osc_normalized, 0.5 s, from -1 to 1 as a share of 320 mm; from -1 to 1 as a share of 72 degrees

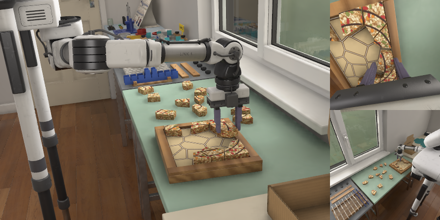R 680 -302 78, 0 -1 -100, 100 -6 0, 47. Base. Camera 321 -1262 542, 17 92 -37, 98 -21 -7

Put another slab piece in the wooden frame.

[0.001, -0.002, -0.074, 0.001, 0.014, -0.003, 0.18, 0.000, 0.000, 0.000]
